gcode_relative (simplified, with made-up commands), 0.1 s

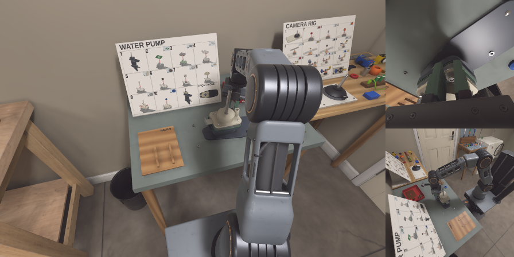R 520 -146 97, -2 3 -100, -48 -88 -2, 15. Base. Head -14 49. Camera 16 147 590, 64 -16 -75, -25 -97 0

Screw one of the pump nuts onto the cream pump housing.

G91 G1 X0.0 Y0.0 Z0.0 A0.0 B0.0 C0.0 S0.1
